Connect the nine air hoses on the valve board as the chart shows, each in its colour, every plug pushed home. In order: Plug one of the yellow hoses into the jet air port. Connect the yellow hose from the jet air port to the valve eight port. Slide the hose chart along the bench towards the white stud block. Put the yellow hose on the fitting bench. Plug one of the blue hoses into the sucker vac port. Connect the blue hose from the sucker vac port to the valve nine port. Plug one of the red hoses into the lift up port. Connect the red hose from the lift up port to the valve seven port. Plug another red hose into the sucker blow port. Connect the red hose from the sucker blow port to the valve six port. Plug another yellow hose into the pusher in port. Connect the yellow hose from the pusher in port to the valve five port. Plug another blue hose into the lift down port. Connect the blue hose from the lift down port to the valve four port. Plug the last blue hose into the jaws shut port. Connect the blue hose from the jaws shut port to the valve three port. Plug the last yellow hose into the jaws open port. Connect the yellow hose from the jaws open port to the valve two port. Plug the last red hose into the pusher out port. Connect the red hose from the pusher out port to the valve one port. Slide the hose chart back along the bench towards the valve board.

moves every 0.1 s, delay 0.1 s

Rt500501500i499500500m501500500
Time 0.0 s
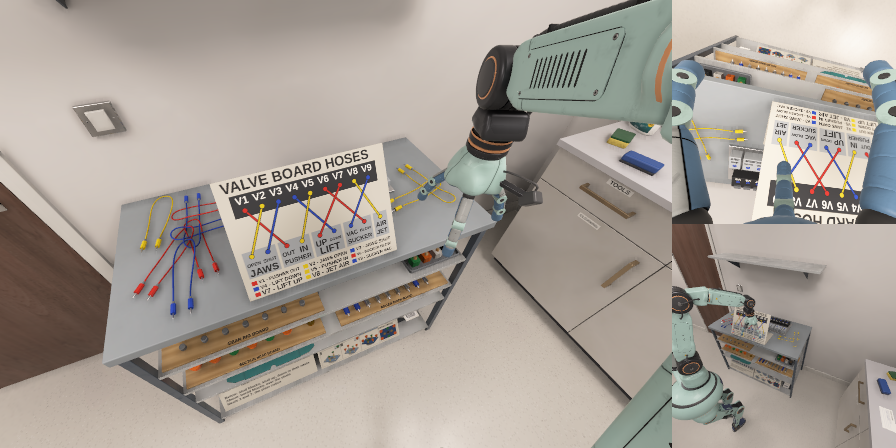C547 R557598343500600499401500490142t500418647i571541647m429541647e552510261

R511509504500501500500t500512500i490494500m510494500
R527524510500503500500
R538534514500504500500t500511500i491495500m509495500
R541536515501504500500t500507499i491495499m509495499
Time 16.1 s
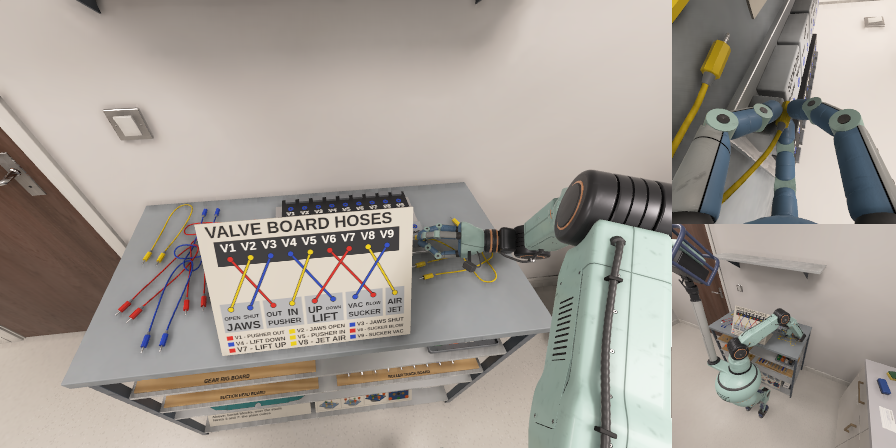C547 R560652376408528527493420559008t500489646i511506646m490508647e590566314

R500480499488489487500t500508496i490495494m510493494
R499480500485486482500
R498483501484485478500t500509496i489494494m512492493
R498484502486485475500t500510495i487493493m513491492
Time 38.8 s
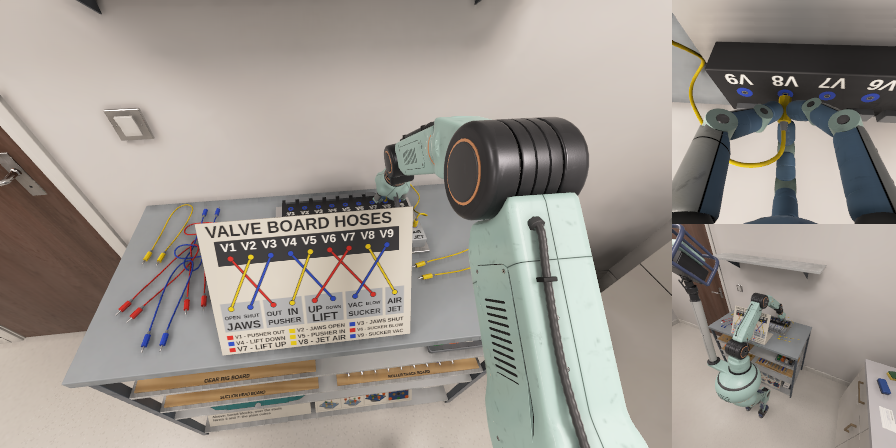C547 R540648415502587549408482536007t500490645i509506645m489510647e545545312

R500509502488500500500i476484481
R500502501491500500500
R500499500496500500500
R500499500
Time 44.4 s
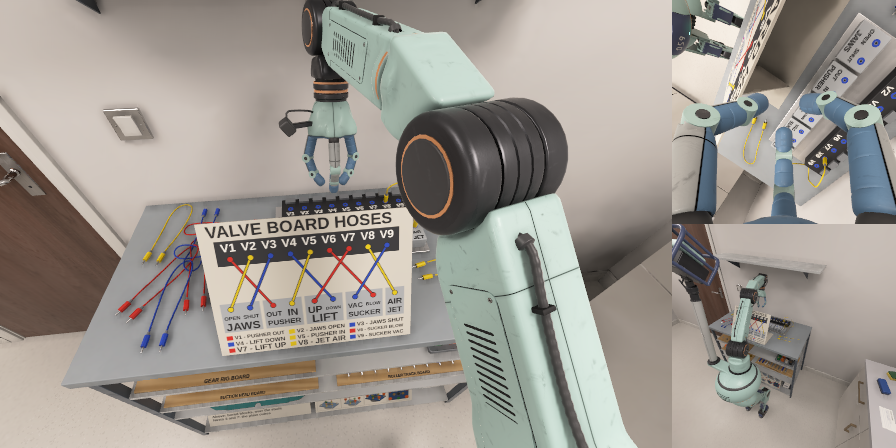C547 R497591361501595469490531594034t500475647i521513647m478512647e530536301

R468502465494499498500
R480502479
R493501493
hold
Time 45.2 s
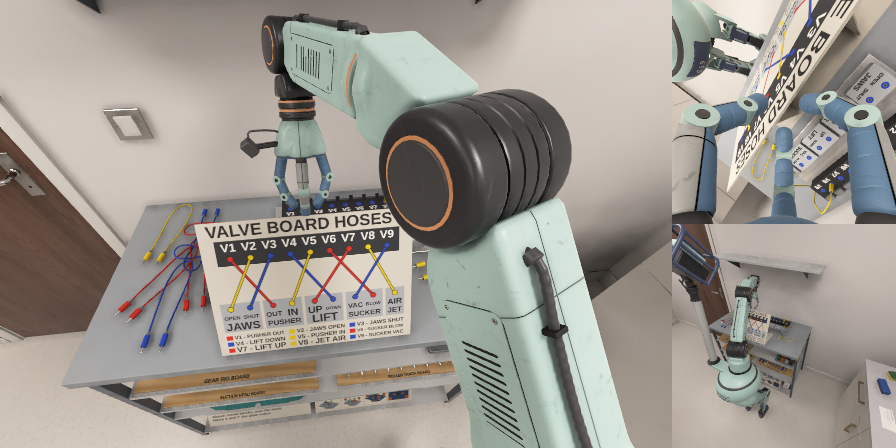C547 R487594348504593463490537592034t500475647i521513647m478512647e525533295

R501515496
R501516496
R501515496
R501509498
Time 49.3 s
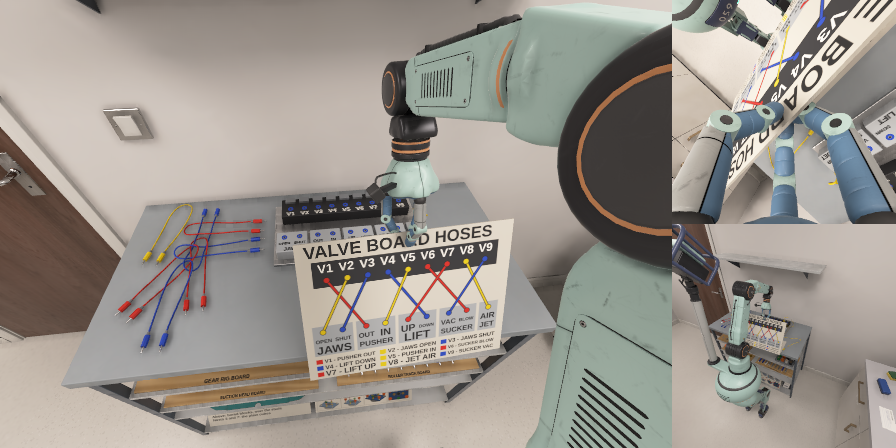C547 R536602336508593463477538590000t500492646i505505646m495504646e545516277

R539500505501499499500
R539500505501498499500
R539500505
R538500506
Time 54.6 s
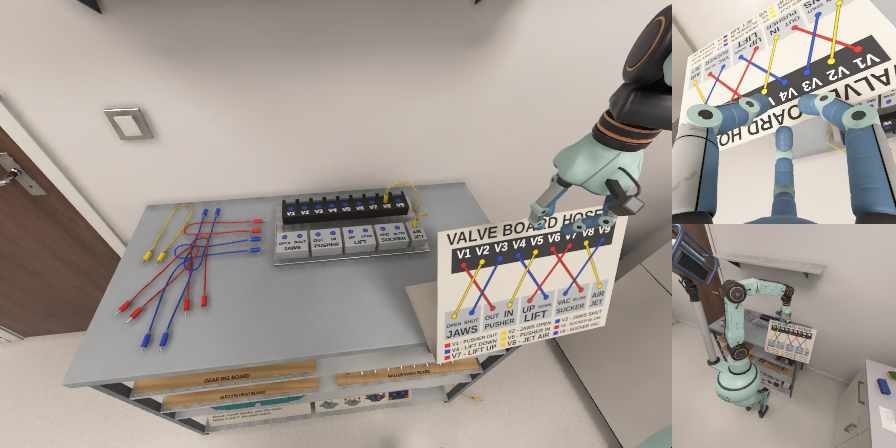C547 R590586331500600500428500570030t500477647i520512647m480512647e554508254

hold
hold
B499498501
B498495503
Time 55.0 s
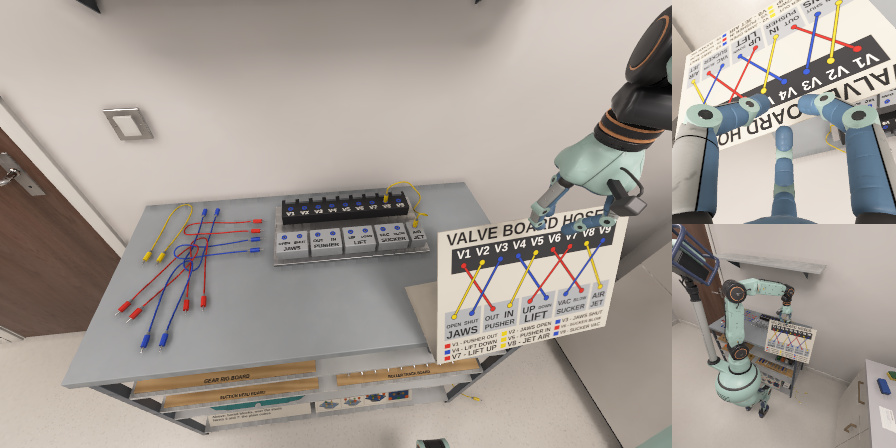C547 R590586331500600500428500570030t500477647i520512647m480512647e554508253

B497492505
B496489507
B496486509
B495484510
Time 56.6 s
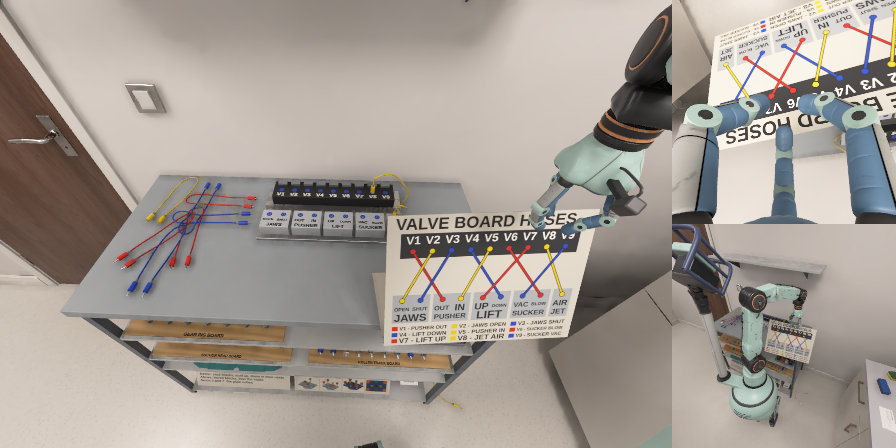C547 R590586331500600500428500570030t500477647i520512647m480512647e554508253

B488460525
B488460525
B488460525
B488460525
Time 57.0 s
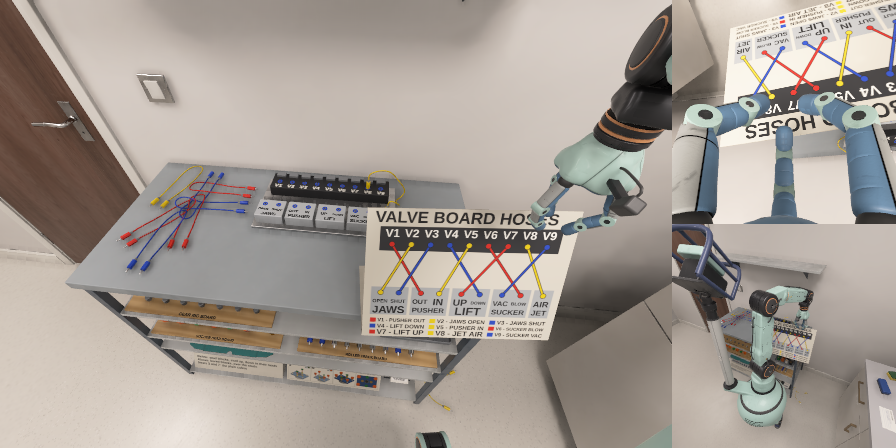C547 R590586331500600500428500570030t500477647i520512647m480512647e553508253

B487460525
B487460525
B488460524
B489461524
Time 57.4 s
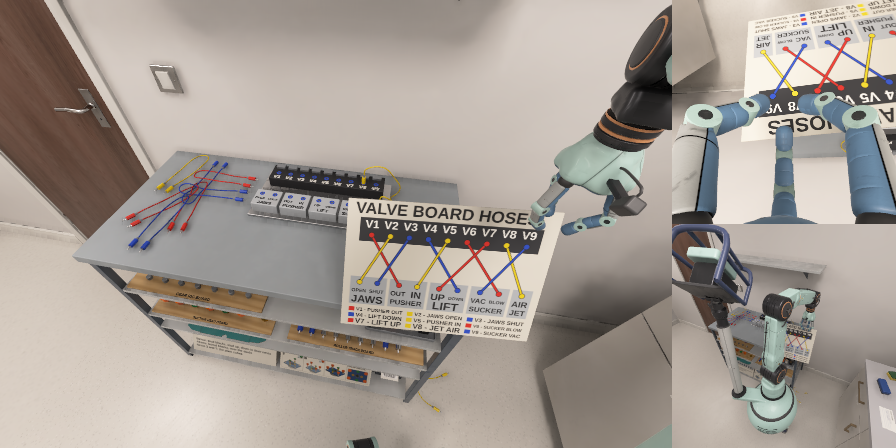C547 R590586331500600500428500570030t500477647i520512647m480512647e554508253

B489462523
B489463523
B489464522
B489466521
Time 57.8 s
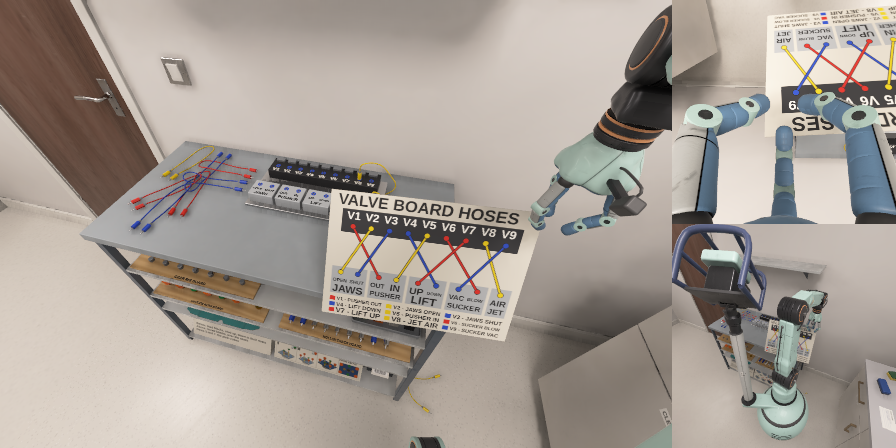C547 R590586331500600500428500570030t500477647i520512647m480512647e554508253

B490468520
B491470519
B491471518
B491473517
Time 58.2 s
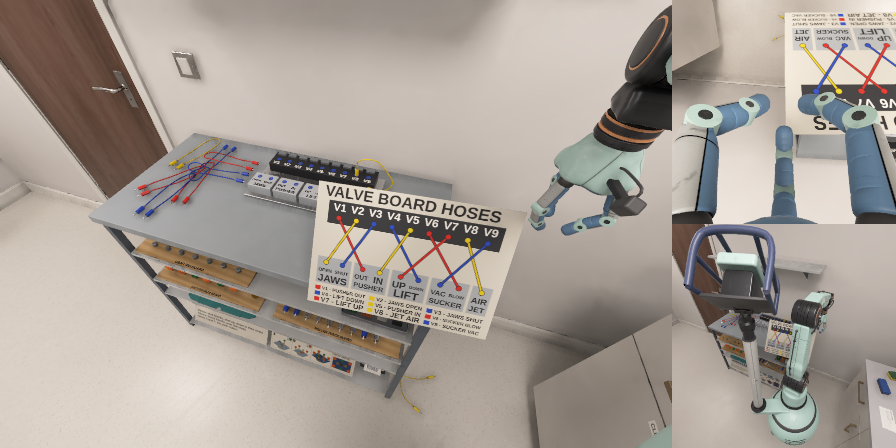C547 R590586331500600500428500570030t500477647i520512647m480512647e553508253

B492475515
B493478514
B494481512
B495483511
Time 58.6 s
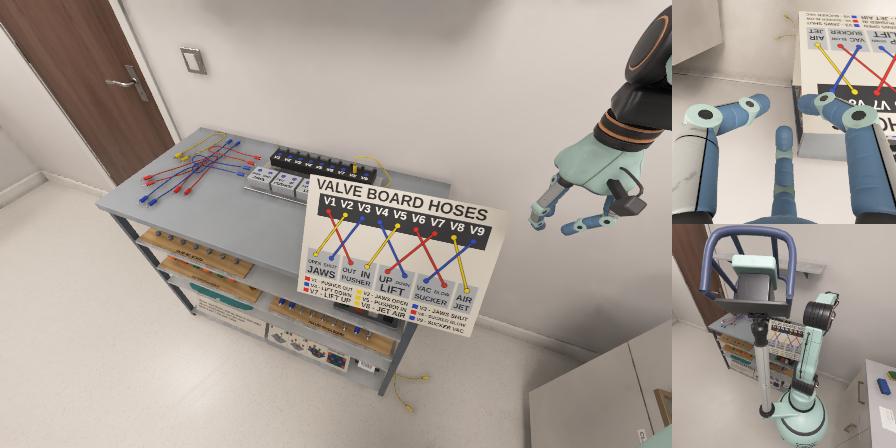C547 R590586331500600500428500570030t500477647i520512647m480512647e553508253

B495485509
B496488507
B497491505
B498494504
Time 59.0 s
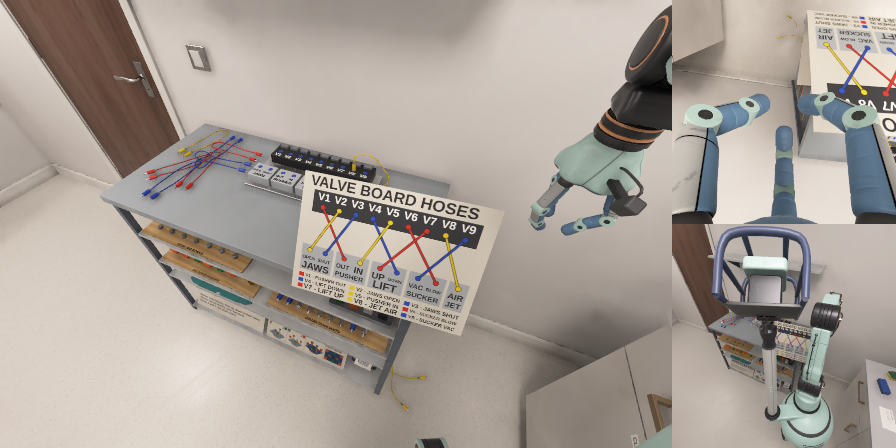C547 R590586331500600500428500570030t500477647i520512647m480512647e553508253

B499496502
hold
hold
hold
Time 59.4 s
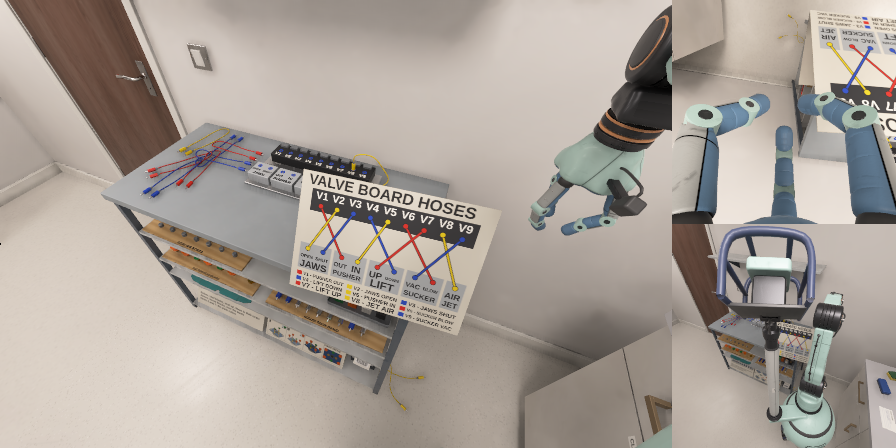C547 R590586331500600500428500570030t500477647i520512647m480512647e553508253

hold
hold
R523503504499497500500t500501500i499499500m501499500
R546506508498494500500
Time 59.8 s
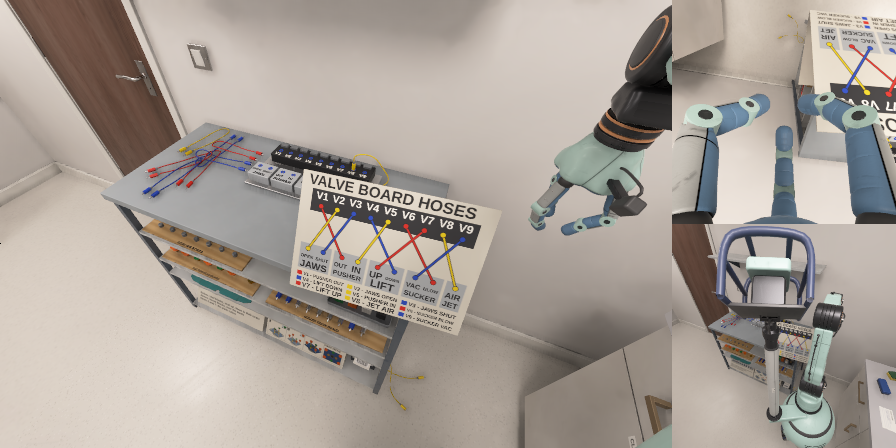C547 R590586331500600500428500570030t500477647i520512647m480512647e554508253

R556508510498492500500t500501500
R555509510498490500500
R552515509498490500500
R549523508498490500500
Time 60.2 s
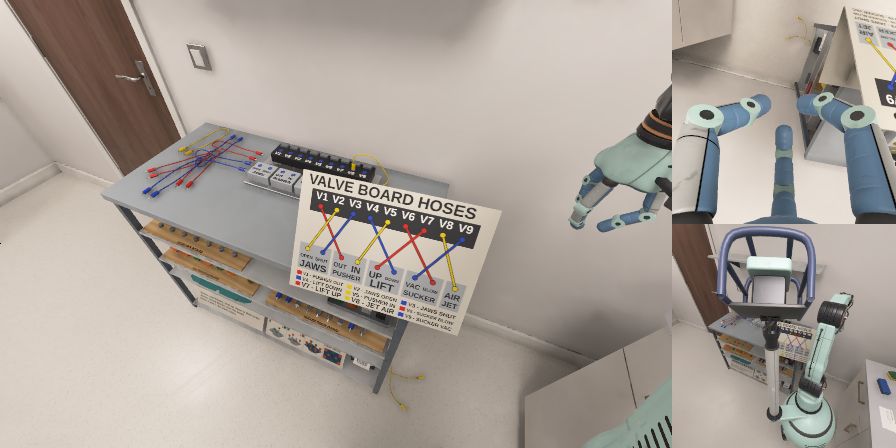C547 R611589334499600497421501561028t500478647i519511647m481511646e563512265

R539535507498490500500
R526545505498490500500
R513552503498490500500
R505555501498490500500
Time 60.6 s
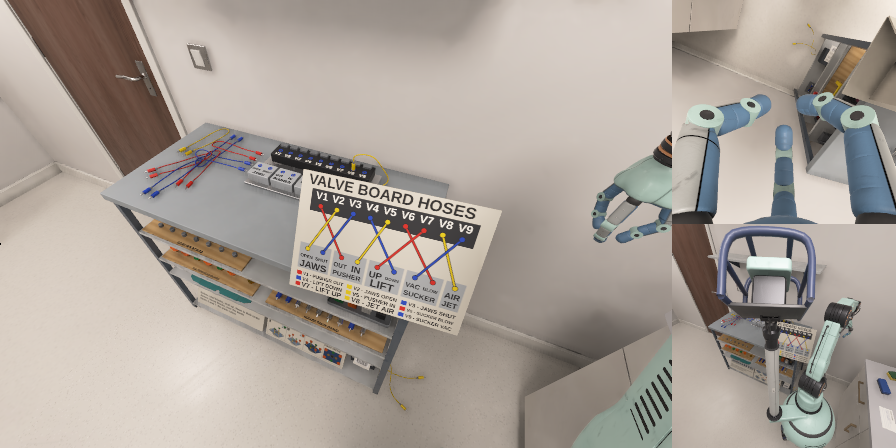C547 R628603337498600493412501548028t500478647i519511647m481511646e575519277

R501556501499490500500
R500555501499490500500
R500555501498490500500
R500555501498489501500
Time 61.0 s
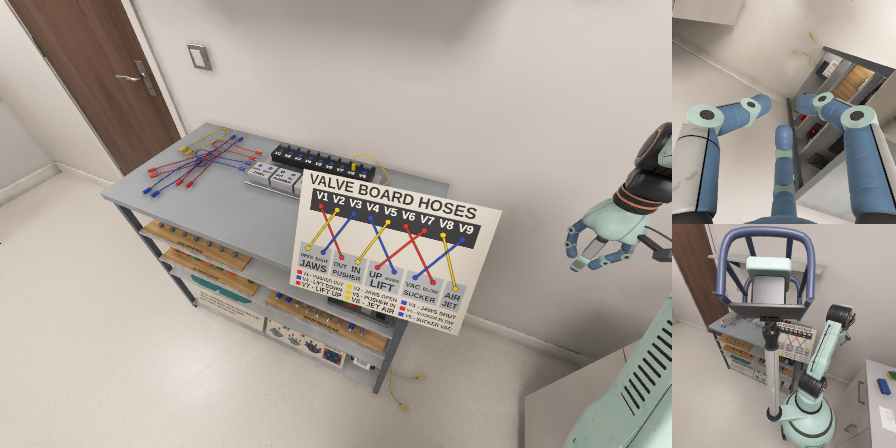C547 R630627337498600490406502534028t500478647i519511647m481511646e581525284

R500555500498490501500
R500556500498490501500
R500555500499490502500
R500555500499490502500
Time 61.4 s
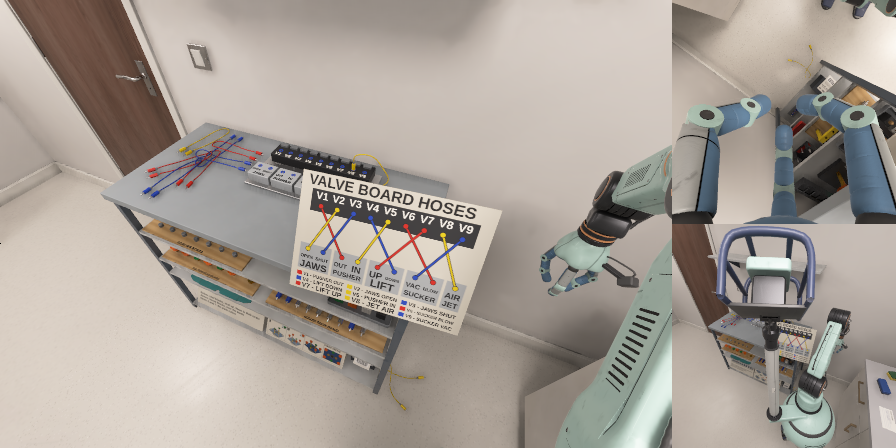C547 R630652337498599486402501519028t500478647i519511647m481511646e587535294

R500555500498490501500
R500556501498489501500
R500556501499489502500
R500555500499490502500
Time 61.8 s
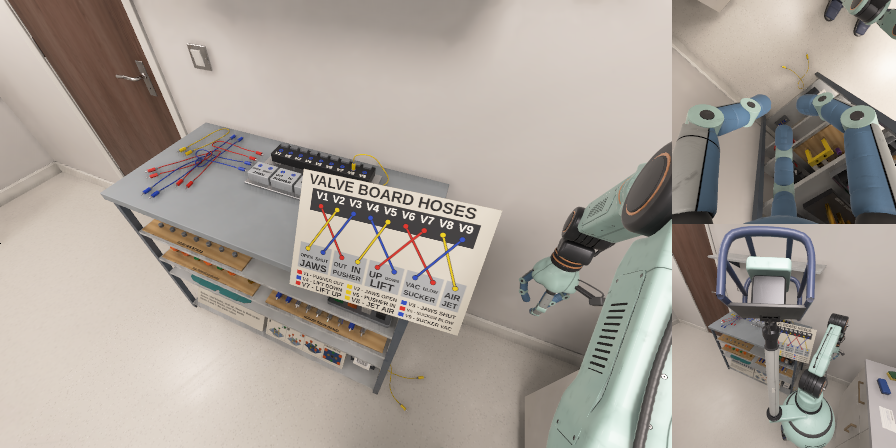C547 R629676337497598483400498504028t500478647i519511647m481511646e593549303

R499555499499490502500
R497555497499490502500
R495555495499490502500
R493554493499490503500
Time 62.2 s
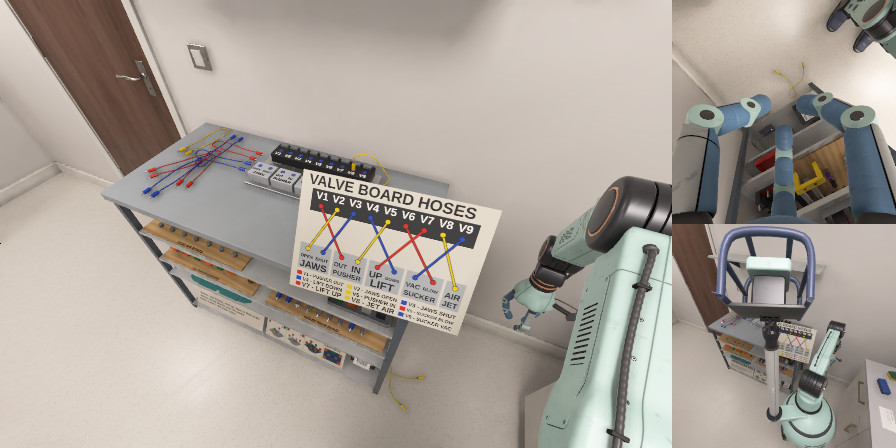C547 R629700337496598480401494488028t500478647i519511647m481511646e598567311

R490553490499490503500
R489553488499489502500
R488553487499489502500
R487551488499490503500
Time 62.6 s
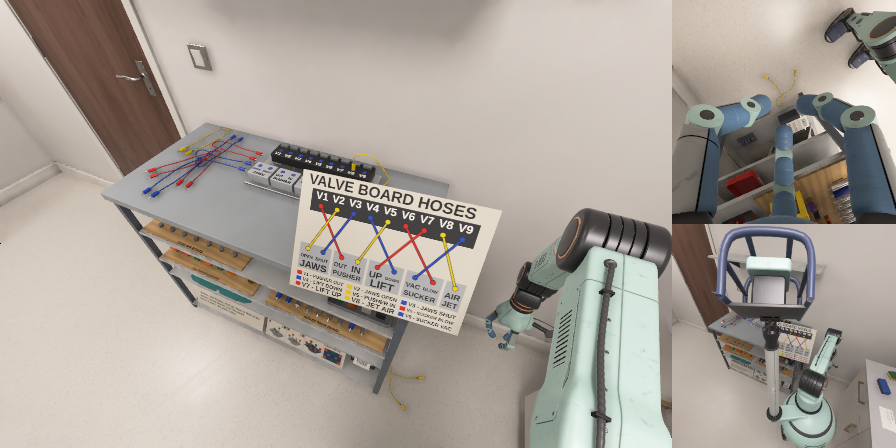C547 R625723332495597477404489473028t500478647i519511647m481511646e600586315

R487552487499490503500
R487552487499490503500
R487553487499490504500
R488549488499490503500
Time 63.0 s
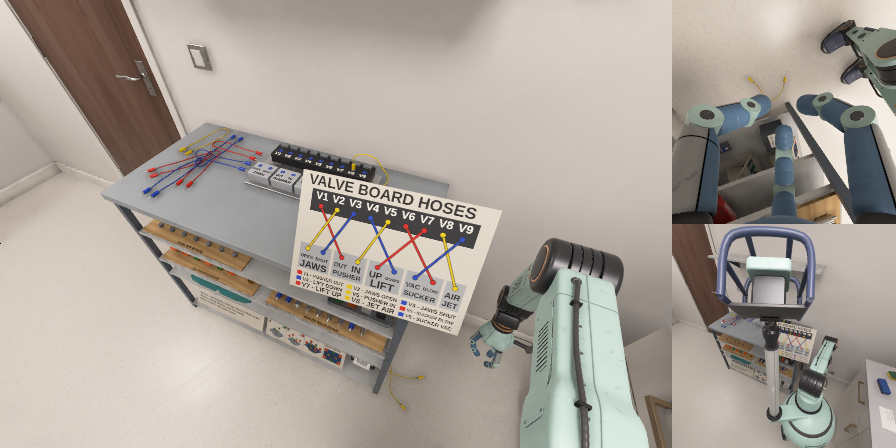C547 R619746327494596473410483459028t500478647i519511647m481511646e600606316

R493530492500494502500
hold
hold
hold
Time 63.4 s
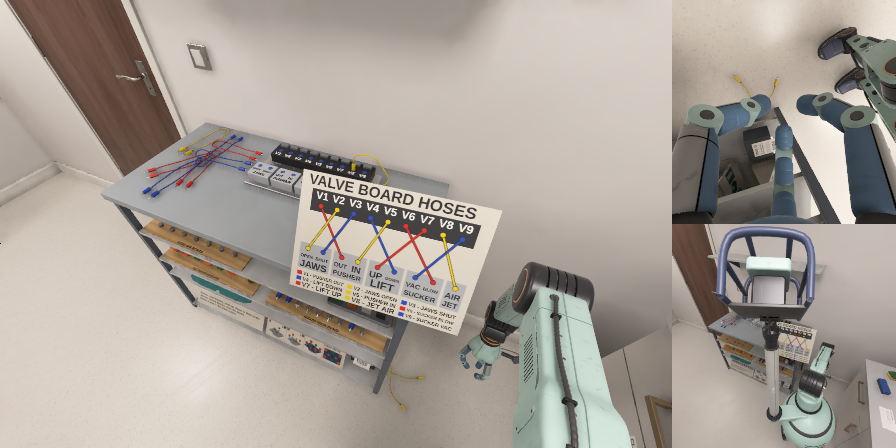C547 R616759323493596472415479451028t500478647i519511647m481511646e599619315

R500500500
R500503499
R500508498e499507498
R500512498e499512498
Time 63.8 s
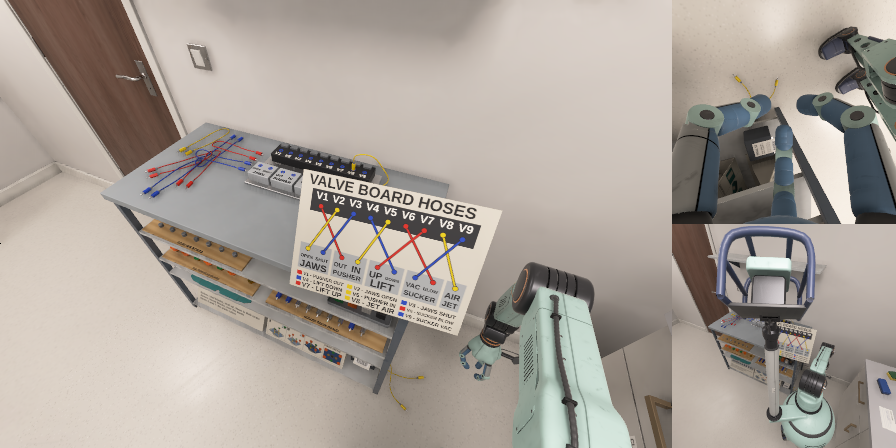C547 R616760323493596472415480451028t500478647i519511647m481511646e599619315

R500516498e497517498
R500518501e497520498
R499524500e497525498
R500525502e497527497
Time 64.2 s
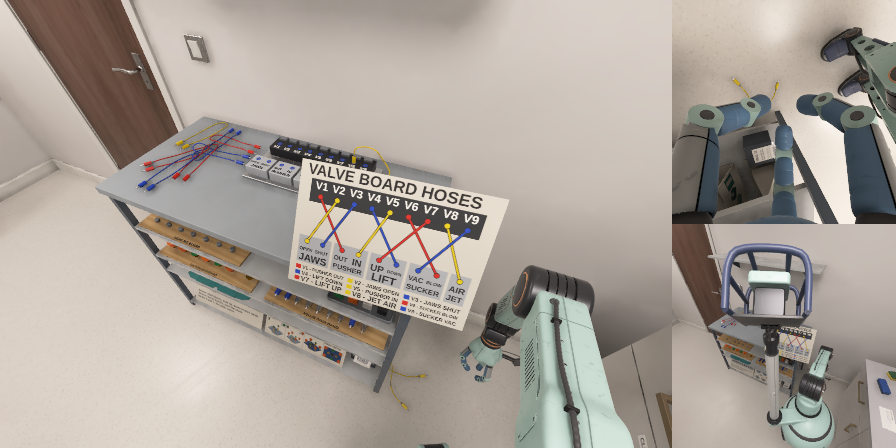C547 R616759322493596472415480451028t500478647i519511647m481511646e598618313

R500523502e498525498
R500522501e498523498
R500520500e499521499
R500519500e499520500
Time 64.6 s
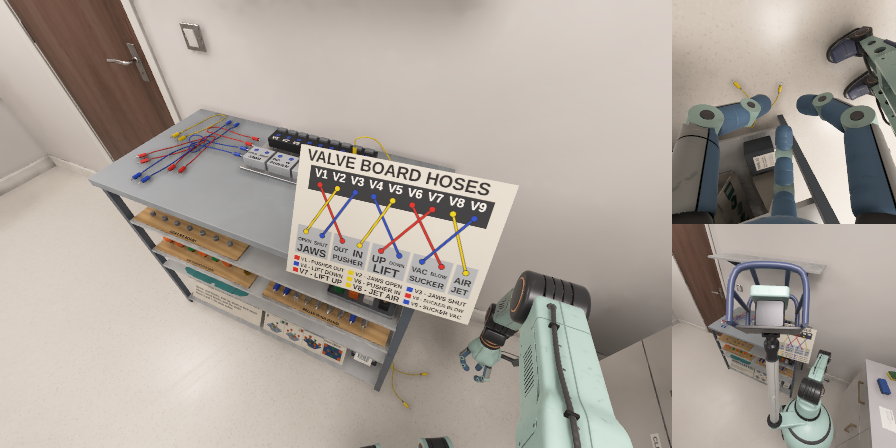C547 R616761322493596472415480452028t500478647i519511647m481511646e597620312

R500522500e499523500
R500523501e499524500
R500523501e499524500
R500521501e499521501
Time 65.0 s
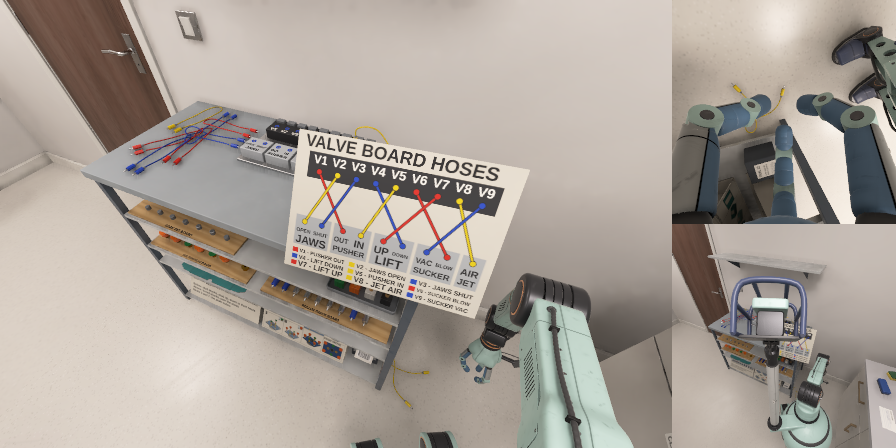C547 R616761321493596472415480452028t500478647i519511647m481511646e597621311

R500522500e499521501
R500521500e499521502
R500519500e499519503
R500519500e499518504
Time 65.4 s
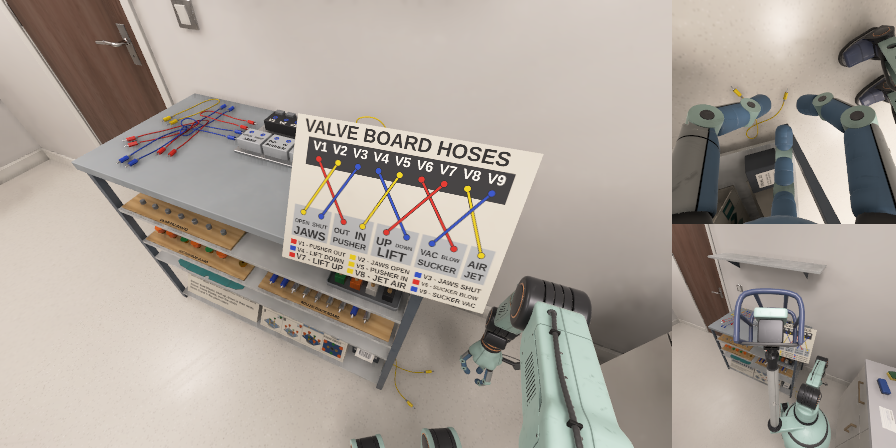C547 R616761320493596472415480452028t500478647i519511647m481511646e597621310

R500522501e499521504
R500522501e499521504
R500521500e500520504
R500520500e500518505
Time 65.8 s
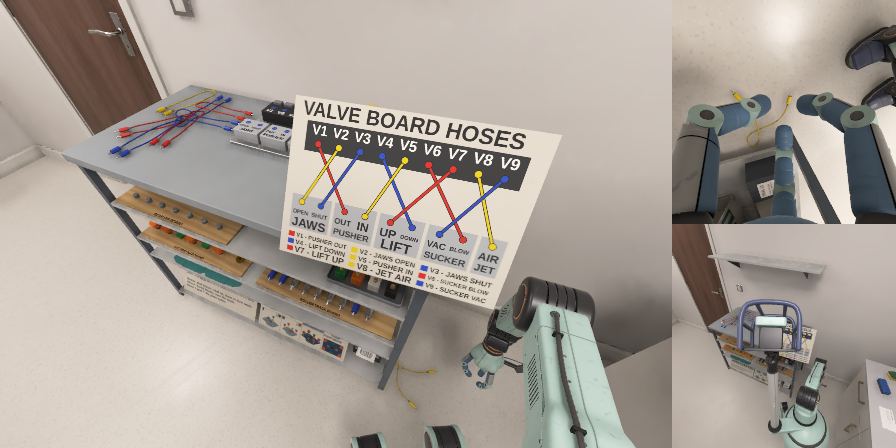C547 R616761317493596472415480451028t500478647i519511647m481511646e597620308

R500520501e500518506
R500521501e500519506
R500521500e500519506
R501520500e500518506
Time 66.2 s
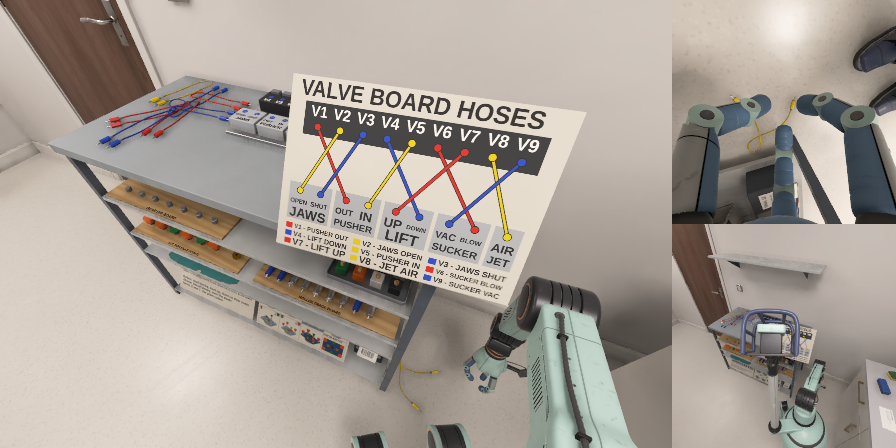C547 R617759314493596472415480451028t500478647i519511647m481511646e597618307

R500518500e500516506
R500514500e500512505
R500510500e499510503
R500505500
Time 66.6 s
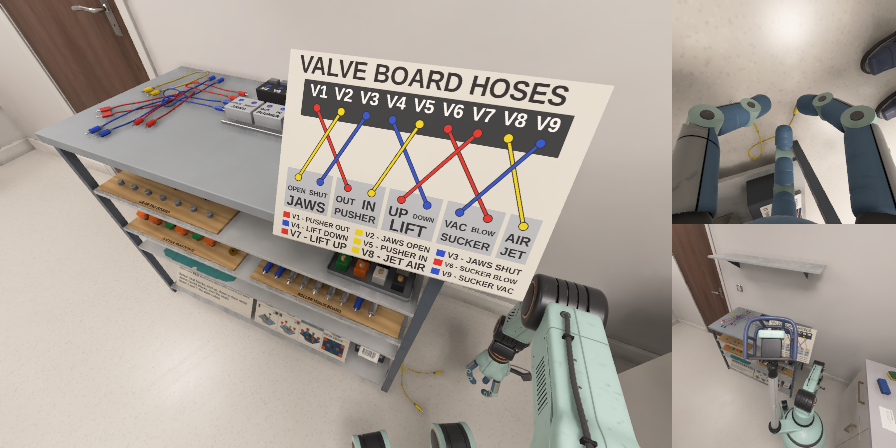C547 R617757311493596472415480452028t500478647i519511647m481511646e598616307

hold
R500501500
hold
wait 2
R484517497501497499500
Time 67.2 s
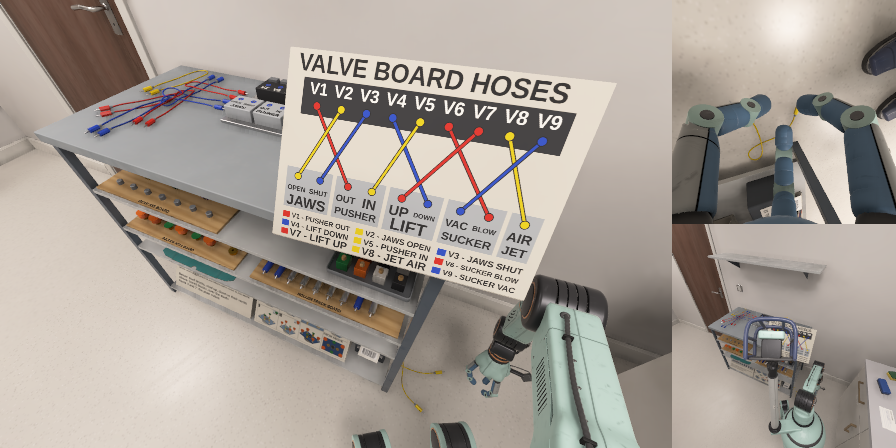C547 R617758311493596472415480452028t500478647i519511647m481511646e598617307

R468534494502494498500
R461540493502493497500
R462539493503493497500
R462540493504494498500
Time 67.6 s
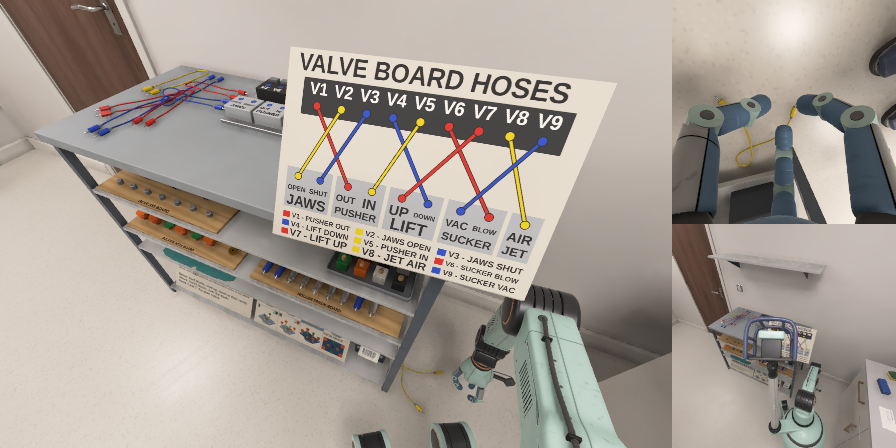C547 R607769309497596473418483445028t500478647i519511647m481511646e590625308

R462540493504494499500
R462539493504493499500
R461539493504493499500
R462539493504493500500
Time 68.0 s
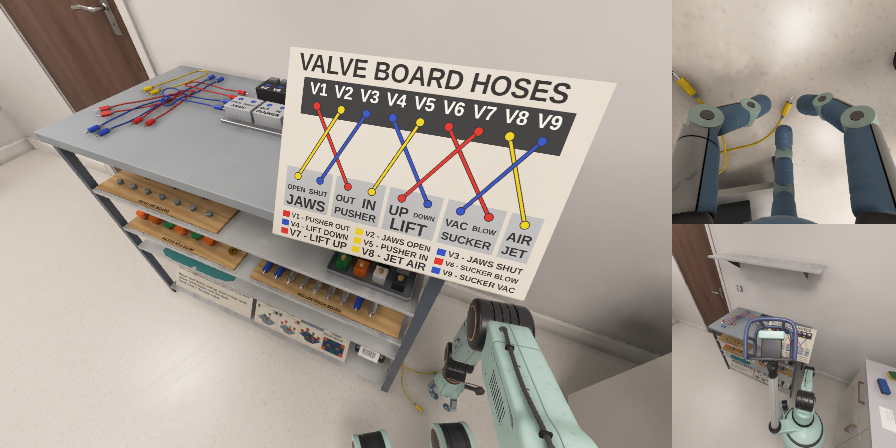C547 R590786306502598478424488437028t500478647i519511647m481511646e578640307

R465537493504494500500
R478523495503496500500
hold
hold
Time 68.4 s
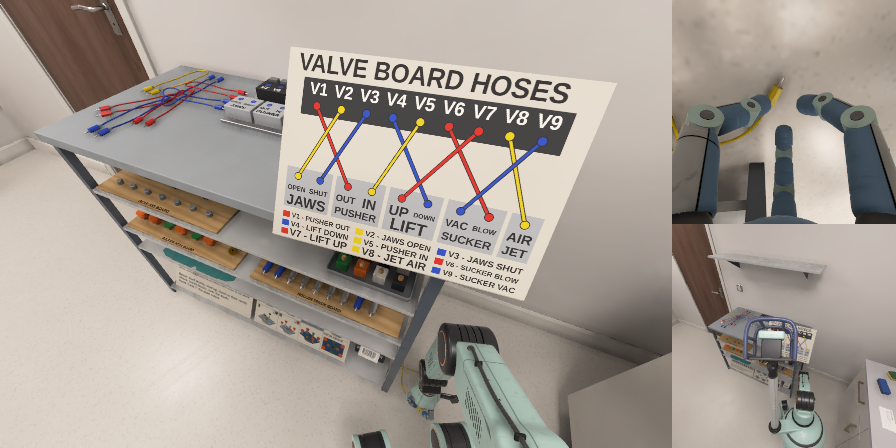C547 R577801303504598483429491430028t500478647i519511647m481511646e567653302

hold
R501512501503501501500t500501500i498499500m501499500
R502524501505501501500i499499500m501500500
R501525500505501500500
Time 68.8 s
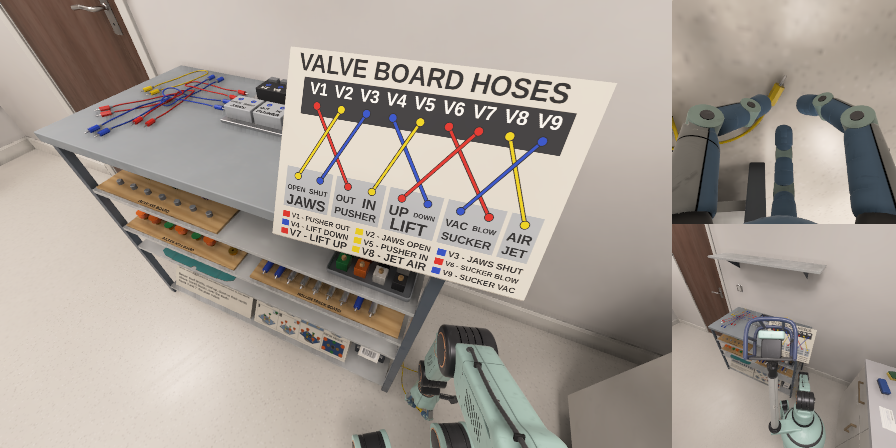C547 R577803304504599485429492430027t500478647i519511647m481511646e567655301

R500519500505500499500
R500512500
R500507499
hold
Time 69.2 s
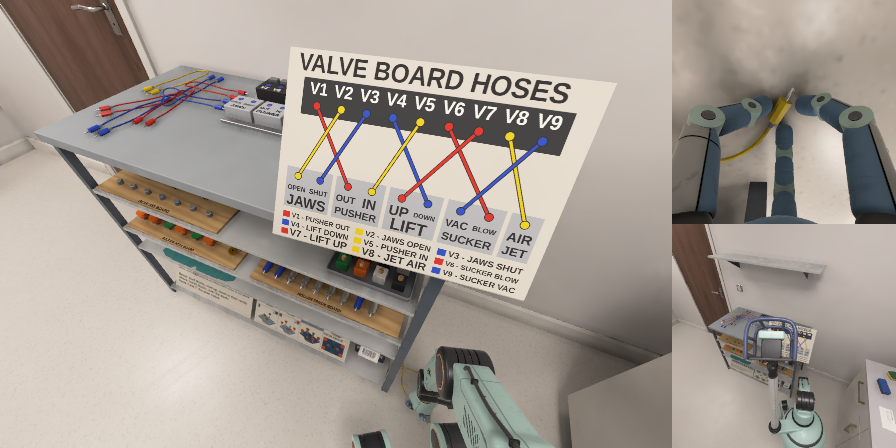C547 R577811304504599491429496430026t500479647i518510647m482511646e567664293

Rm499499501
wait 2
Rt500505500i495497500m503497501
hold
Rt500505500m503497500
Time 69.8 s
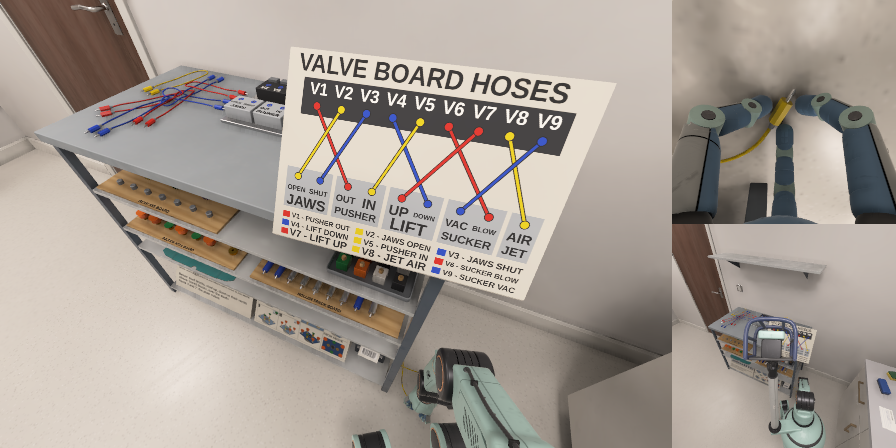C547 R577811304504600491429497430025t500479647i517510647m483511646e567664293

Rt500505500i495497500m504497500
Rt500500499i499500500m504497500
hold
Rt500499500m505496500
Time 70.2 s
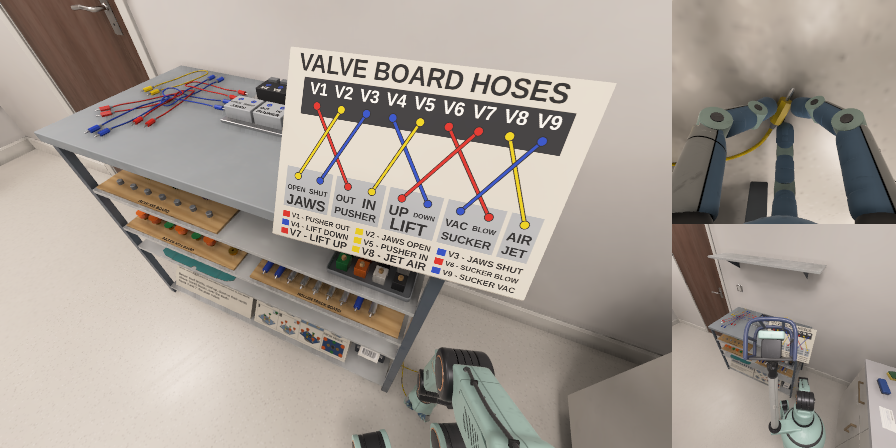C547 R577811304504600491429497430018t500484647i513508648m484510647e567663294

hold
hold
Rm506495499
hold
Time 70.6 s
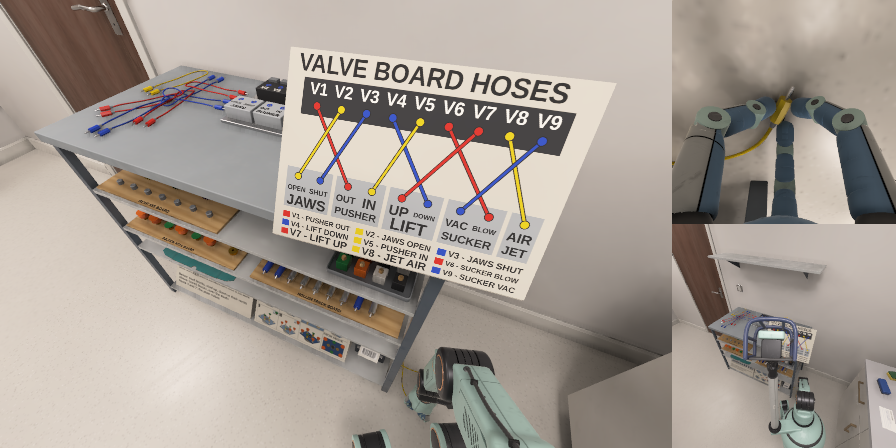C547 R576811304504600491429496430018t500483647i513508647m485510648e567663294

Rm506495499
Rm507495499
Rt500500499
Rm505496498
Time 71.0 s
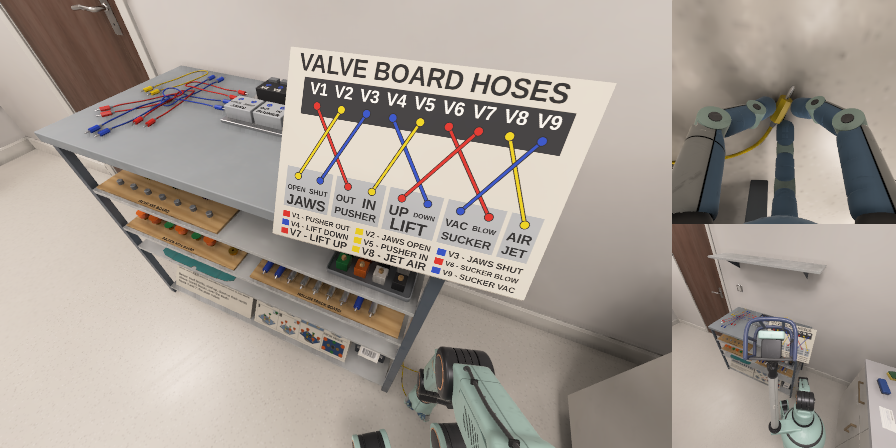C547 R576811305503600491429496430017t500483647i513508647m486510648e567663294

Rt500507497i492494496m510492494
Rt500513495i484490491m518488489
Rt500518492i479488487m521486486
Ri484489489m515488489
